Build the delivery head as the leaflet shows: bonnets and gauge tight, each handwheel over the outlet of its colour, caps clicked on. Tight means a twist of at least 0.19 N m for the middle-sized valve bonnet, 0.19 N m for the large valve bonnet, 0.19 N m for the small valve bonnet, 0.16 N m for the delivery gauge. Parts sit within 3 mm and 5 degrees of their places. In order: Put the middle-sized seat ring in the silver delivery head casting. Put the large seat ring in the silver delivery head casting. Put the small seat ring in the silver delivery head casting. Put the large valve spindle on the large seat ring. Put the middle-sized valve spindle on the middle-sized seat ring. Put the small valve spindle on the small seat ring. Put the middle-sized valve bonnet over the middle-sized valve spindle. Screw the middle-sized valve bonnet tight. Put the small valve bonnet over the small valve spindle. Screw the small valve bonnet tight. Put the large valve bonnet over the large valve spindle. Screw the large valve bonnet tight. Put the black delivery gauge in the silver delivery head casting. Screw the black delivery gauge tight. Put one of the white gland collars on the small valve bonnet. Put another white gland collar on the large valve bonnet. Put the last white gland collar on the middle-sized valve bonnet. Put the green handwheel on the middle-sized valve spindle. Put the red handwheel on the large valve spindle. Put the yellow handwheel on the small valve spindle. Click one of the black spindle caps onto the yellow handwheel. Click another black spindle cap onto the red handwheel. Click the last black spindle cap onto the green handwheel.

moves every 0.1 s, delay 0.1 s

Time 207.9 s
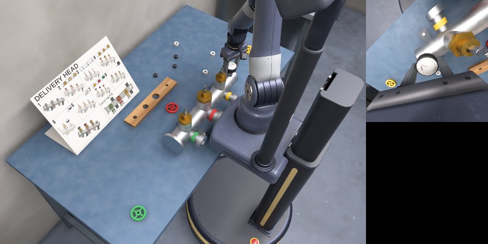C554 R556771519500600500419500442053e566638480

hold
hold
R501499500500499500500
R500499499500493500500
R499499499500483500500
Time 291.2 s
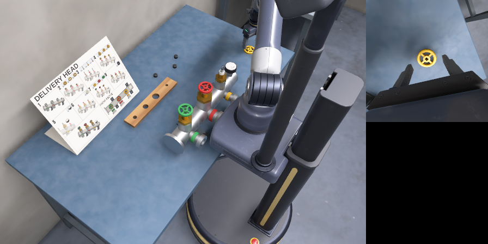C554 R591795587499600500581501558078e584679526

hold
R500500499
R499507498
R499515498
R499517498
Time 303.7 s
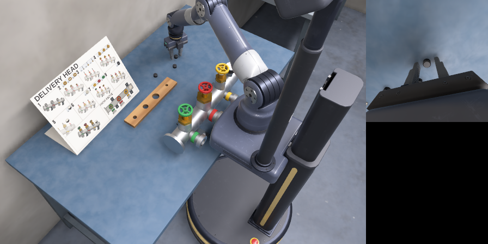C554 R494804572500600500584500554040e528689518

R501499500500500500460
hold
hold
hold
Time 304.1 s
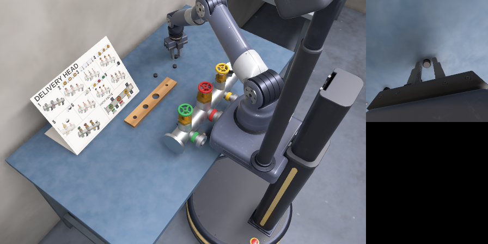C554 R494804572500600500584500554025e528690518

hold
hold
R501497499
R502487497
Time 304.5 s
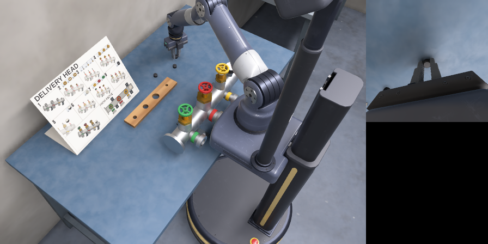C554 R494804572500600500584500554018e528690518

R504475494
R511467485
R517465476
R521464470
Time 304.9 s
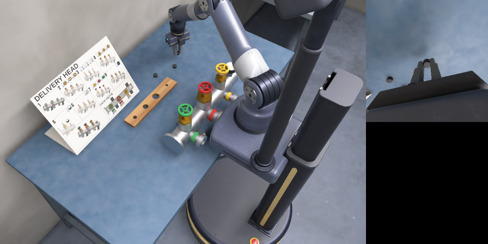C554 R497793568500600501584500554018e530681515

R523467467
R524468466
R524469465
R525470464
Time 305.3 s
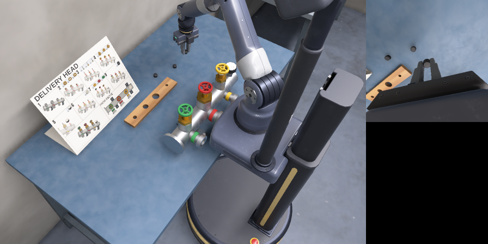C554 R507779554500600501584500554018e538662505

R525470464
R525471465
R525471464
R525472465
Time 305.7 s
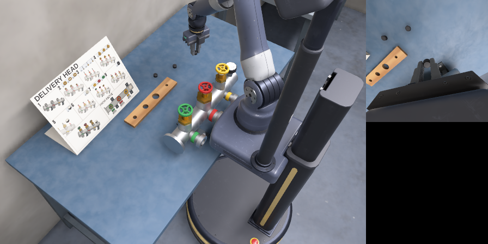C554 R518766539500600501584500554018e547647491

R525471465
R525471465
R525471464
R525472464
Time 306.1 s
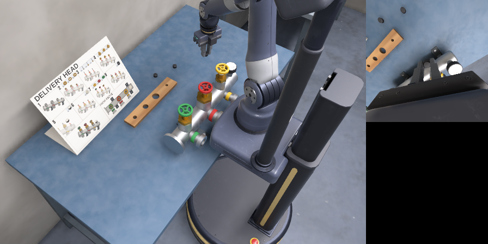C554 R529754523500600501584500554018e558637473

R525474465
R524478467
R521483470
R517493475
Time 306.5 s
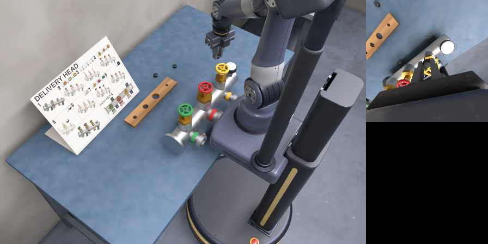C554 R540742507500600501584500554018e572631449

R513503482
R507509491
R503510497
R500506500
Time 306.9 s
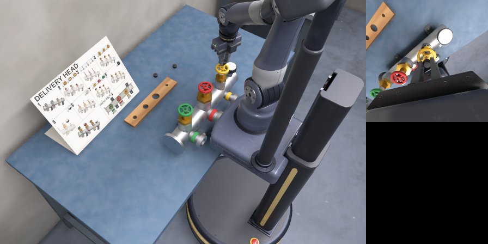C554 R544745502500600500584500554018e574631445

R500502500
R500501501
hold
hold
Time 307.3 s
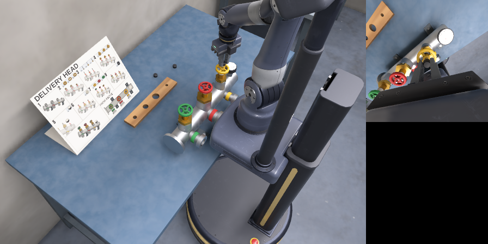C554 R544746502500600500584500554018e574631446

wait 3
R500500501
hold
hold
R500500500
hold
hold
R500502500
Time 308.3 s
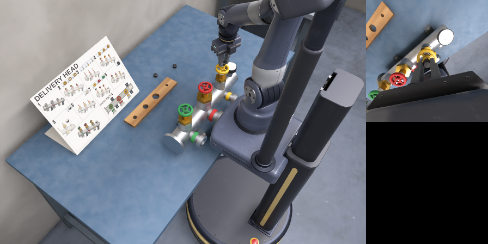C554 R544746502500600500584500554018e573631446

R499505499
R499505499
R500504500
R501504501
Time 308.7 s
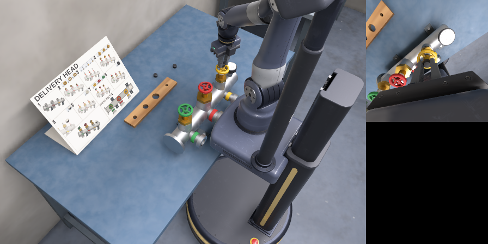C554 R543748502500600500584499554018e573631448

R500505501
R500505500
R500506500
R500504500
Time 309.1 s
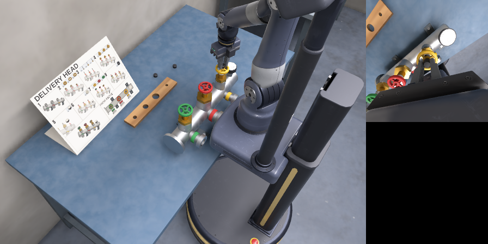C554 R543750502500600500584500554018e571631450

R500504500
R500506500
R500507500
R500500500
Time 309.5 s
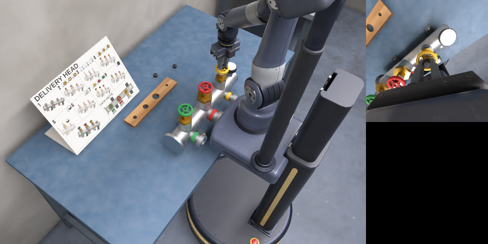C554 R543751502500600501584499554018e571631450

hold
hold
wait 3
R500500500500500500515
R500500500500500500514
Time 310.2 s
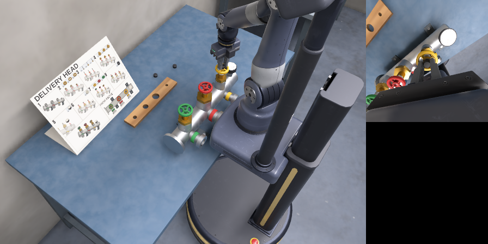C554 R543751502500600501584499554018e571631450

hold
hold
R500493501
R499482503
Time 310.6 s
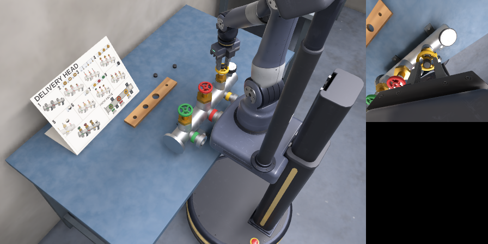C554 R543751502500600501584499554032e571631450

R491482511500500500508
R479493523
R470506532499499500500
R468515534
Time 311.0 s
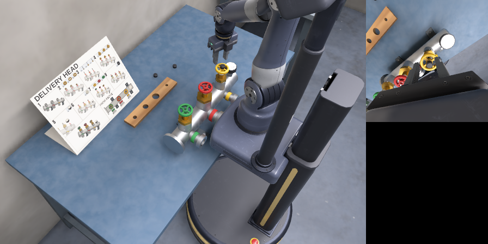C554 R539745507500600501584499554040e571631451

R468520534500499500500
R468522533501499501500
R469522532501499501500
R469522533500498501500
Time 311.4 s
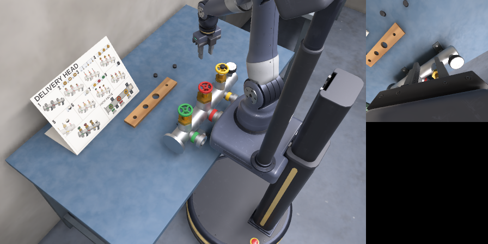C554 R525753521501600500583500555040e558636470

R470523533
R470524533501499501500
R470524531501499500500
R471525530501498500500
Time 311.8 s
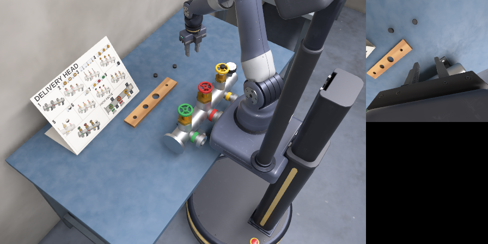C554 R511763536500600499582500557040e546645487

R472528529
R474531528500499501500
R478533525500499501500
R483533519
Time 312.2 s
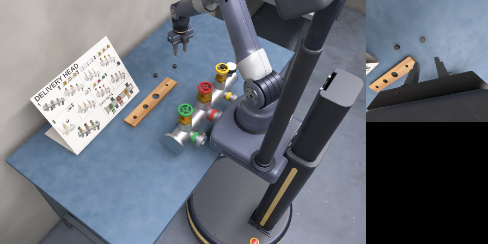C554 R498776548501600499581500559040e535659499

R489531512
R494527507
R497520503501499501500
R499515500
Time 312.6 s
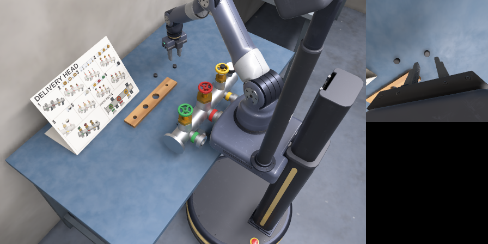C554 R492789555500600499581500559040e529671507

R500509500
R501504500
hold
R501499499
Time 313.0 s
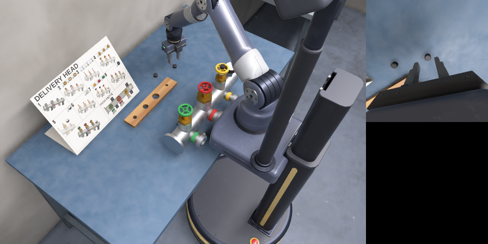C554 R492794555500600500580500560040e527674508

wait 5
R501499499
hold
hold
R502508500
R502516500
